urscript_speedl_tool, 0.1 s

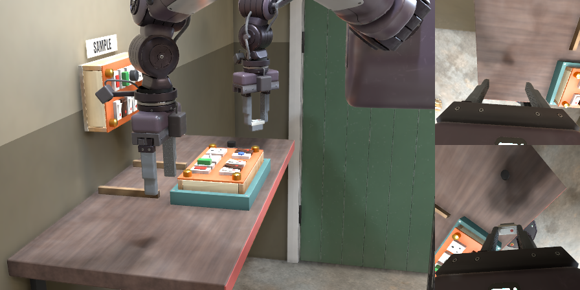R 90 328 1360, 0 100 1, 85 0 52, 39. L -103 310 873, 0 100 0, 26 0 97, 80. Base. Camera 432, -1 28 96, 100 3 0

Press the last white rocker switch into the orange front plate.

speedl(in_tool([-0.211, -0.167, -0.010, -0.01, -0.02, 1.03]), a=5) # right
rq_move(187) # right
speedl(in_tool([0.000, 0.000, 0.000, 0.00, 0.00, 0.00]), a=5) # left
rq_move(71) # left
set_base([0.000, 0.000, 0.00])
